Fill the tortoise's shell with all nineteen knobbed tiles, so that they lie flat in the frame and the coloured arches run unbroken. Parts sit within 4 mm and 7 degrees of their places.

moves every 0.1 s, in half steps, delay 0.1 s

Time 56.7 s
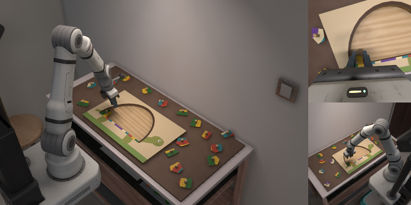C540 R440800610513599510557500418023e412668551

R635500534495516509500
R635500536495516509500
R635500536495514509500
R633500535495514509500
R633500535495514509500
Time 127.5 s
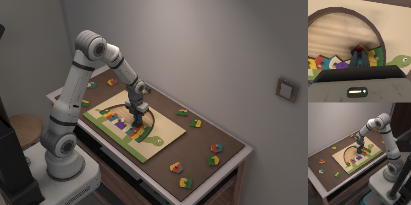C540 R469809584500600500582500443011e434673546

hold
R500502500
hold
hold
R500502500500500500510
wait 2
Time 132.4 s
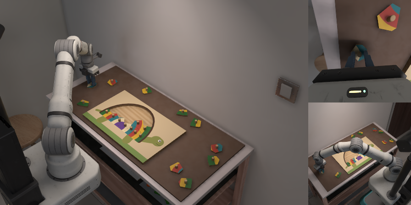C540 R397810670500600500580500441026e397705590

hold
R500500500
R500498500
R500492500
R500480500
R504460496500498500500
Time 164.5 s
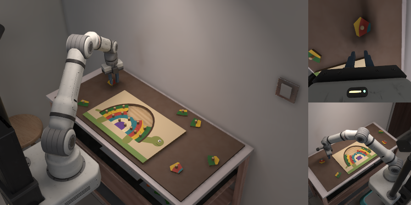C540 R432800662500600500587500549026e414697583

R479504559
R490506531
R497504512
R500502504
R500502500
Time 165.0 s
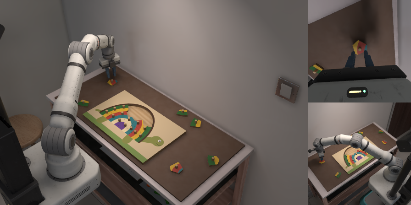C540 R427801676500600500587500549026e412709591

hold
hold
hold
R498510500
R498522500
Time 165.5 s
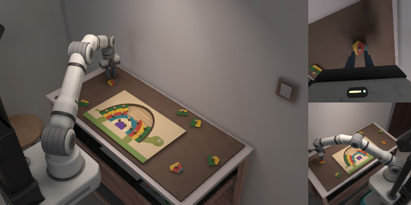C540 R427802676500600500587500549026e412709591

R498536498
R498538498
R498532498
R498524500500498500474
R500514500
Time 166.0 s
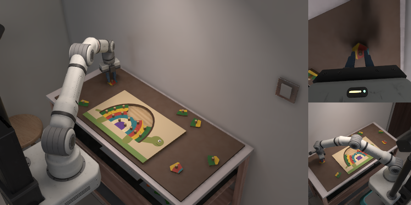C540 R426810676500600500587500549026e412712593

hold
hold
hold
hold
R500496500
R500490500
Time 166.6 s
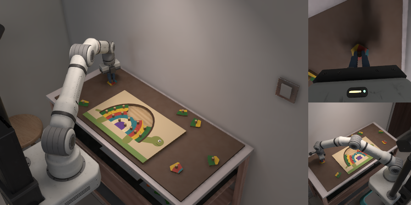C540 R426811676500600500587500550011e412713593

R500480500500502500500
R502462496500504500500
R505446487500512500500
R514452468500528500500
R524466449500546500500
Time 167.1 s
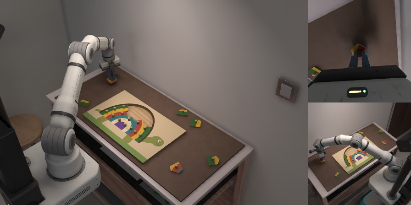C540 R427804675500600500588500547011e412709591

R534486428500564500500
R538492413500578500500
R541498405498584500500
R543498404498586500500
R543500404500586500500
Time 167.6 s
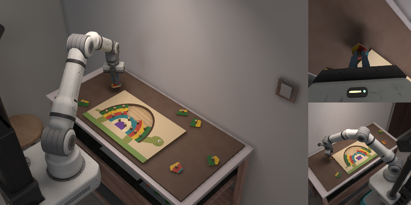C540 R436800655500600500599500485011e415693580

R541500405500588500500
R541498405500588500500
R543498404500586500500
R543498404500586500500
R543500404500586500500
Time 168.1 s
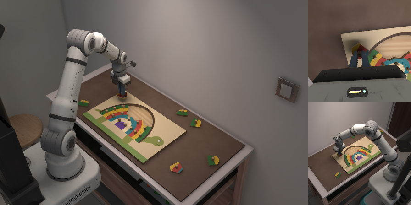C540 R447800631500600501562501421011e420681567

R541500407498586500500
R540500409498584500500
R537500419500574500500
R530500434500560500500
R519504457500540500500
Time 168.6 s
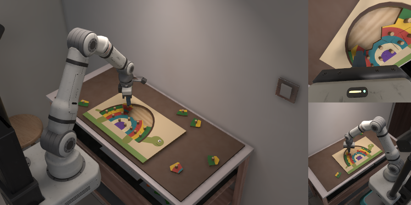C540 R457800609500600501496501400000e425674555

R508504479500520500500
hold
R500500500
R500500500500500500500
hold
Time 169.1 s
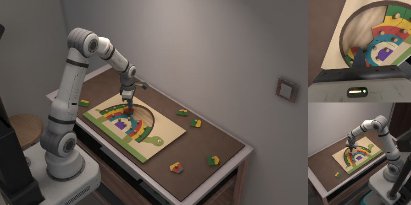C540 R458801604500600501483501401000e426673552

R500498500500500500526
R500498502501498506500
R501496506502498514500
R505494511504496530500
R506490517505492546500
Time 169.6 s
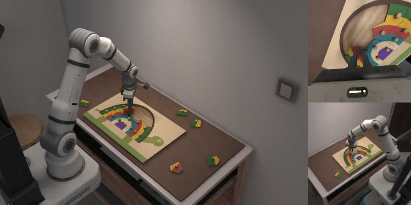C540 R458800605493600501484500401019e427673552

R508492519508492547500
R506496515506494536500
R501498508502498520500
hold
hold
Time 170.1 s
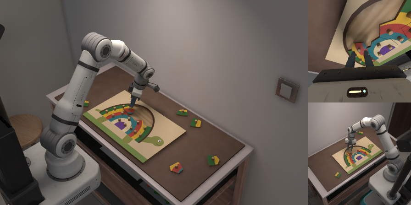C540 R460799609464593504488500401026e438680554

hold
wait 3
R498510502
R496518502
R495526505
R492528503
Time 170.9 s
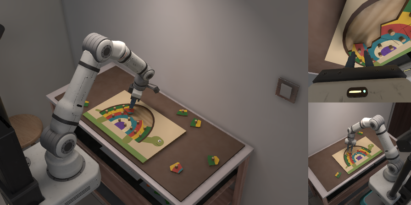C540 R459801609464593504488500401026e438681555

R490528501
R490524501
R492518501
R494512501500500500474
hold
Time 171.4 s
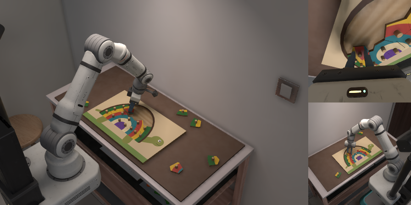C540 R457807610464593504488500401026e439684558

hold
hold
R500500500
hold
hold
R500494500
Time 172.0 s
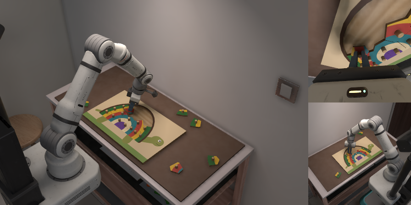C540 R457807610464593504488500401011e439684559

R500484500
R500466500
R500454498
R500458498500502498500
R500472496499508494500
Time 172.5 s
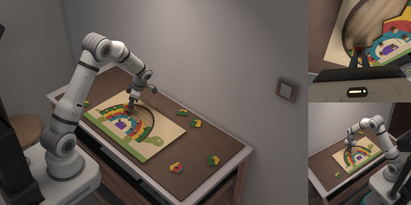C540 R457800610464593504488500401011e438681556

R501486494498524486500
R503494490495540478500
R506498485491556471500
R506500481486564469500
R504502481485562472500
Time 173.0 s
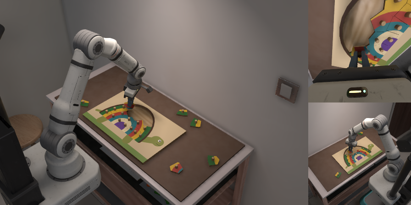C540 R458798608479597508463500407011e431675551

R504504485485552476500
R503510492490534485500
R504514496493518493500
R502512496498508496500
R500508498
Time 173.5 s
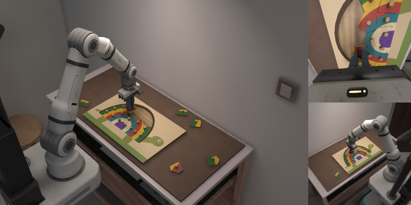C540 R459800604499600501431500427011e426673551

hold
hold
hold
hold
hold
R502510502
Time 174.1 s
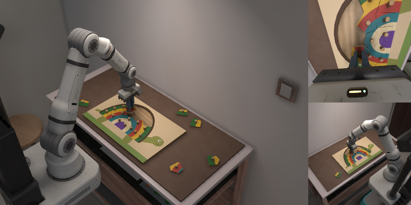C540 R459801604499600502431501428011e426673552

R506520501
R506528501
R504528500500502500500
R500524500
R498520498
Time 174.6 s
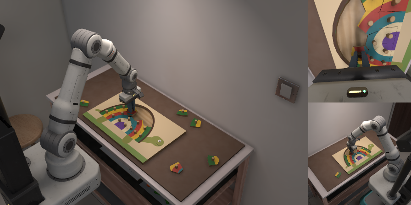C540 R460807604499600501430501429011e428675554

R498514498
R498510500
hold
hold
R500502500500500500510
hold
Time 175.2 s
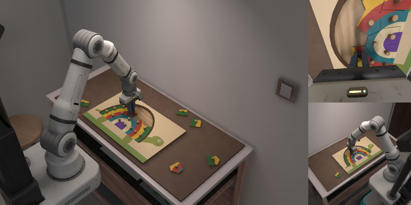C540 R459809604499600501430500428011e429677556

hold
hold
hold
R500492500
R500484500
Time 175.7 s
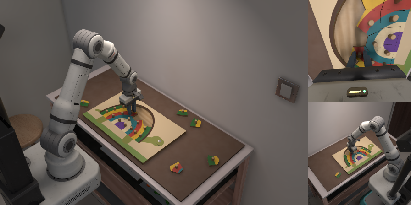C540 R459809604499600501430500428021e429677556

R503468494500496500500
R508456485500490500505
R524458461500476500500
R539472435500462500500
R555488407498446500500
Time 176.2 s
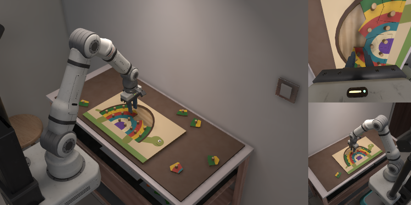C540 R462801599499600501439500421026e428673550

R566496390498436500500
R570500379498428500500
R572500377500426500500
R574500376500426498500
R574500378498428498500
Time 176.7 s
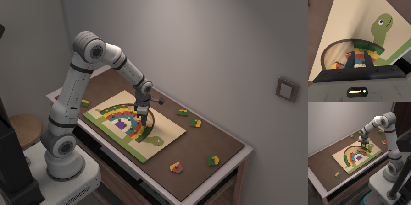C540 R479800571498600501492501400026e434669536

R572500377498428498500
R572500377498426498500
R574500376498426498500
R574500378498426498500
R574500378498428500500
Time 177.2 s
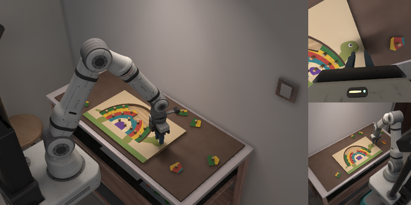C540 R497800541499600500552501415026e443669522

R571500381500430500500
R562502394500438500500
R552504415500448498500
R536504445498466498500
R519506470498482498500
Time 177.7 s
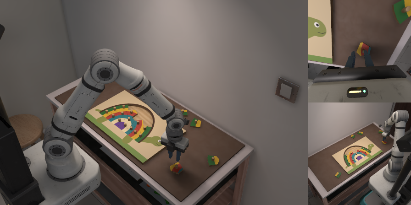C540 R513801515500600501588501453026e451672510

R507504489
R502504498
hold
hold
hold
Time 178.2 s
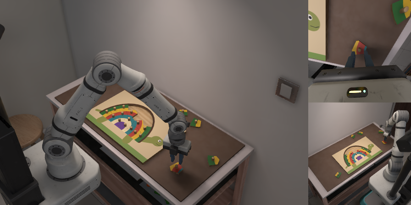C540 R514802513500600500590500457026e453673508

R500510500
R498522502
R498534502
R498538502500498500500
R498534500
R500526500500500500474
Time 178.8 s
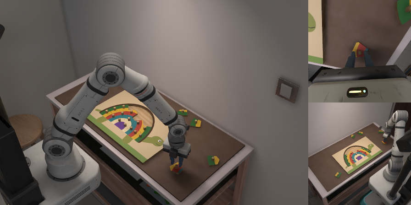C540 R514807513500600500590500457026e457676508

R500512500
hold
hold
hold
hold
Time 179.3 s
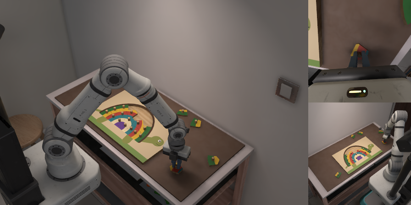C540 R514811513500600500590500457012e459678509

hold
R500492500
R500480500
R496460504500504500500
R492448515500510500500
R477452541500526500500
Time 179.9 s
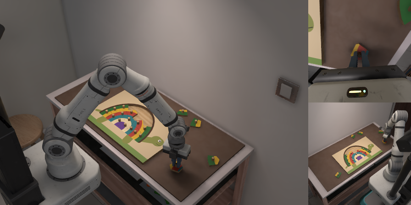C540 R514807514500600500590500456011e456676509

R464468569500544500500
R449486599500564500500
R439494616502576500500
R432498625502582500500
R430500627502584500500
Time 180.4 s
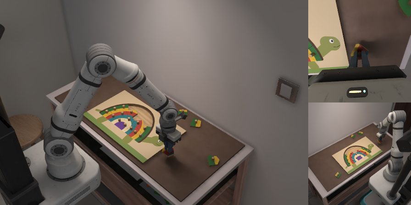C540 R504800532500600500564499423011e446670517

R431500629502584500500
R433500631502586500500
R433500629502586502500
R433500629502586502500
R433500629502584500500
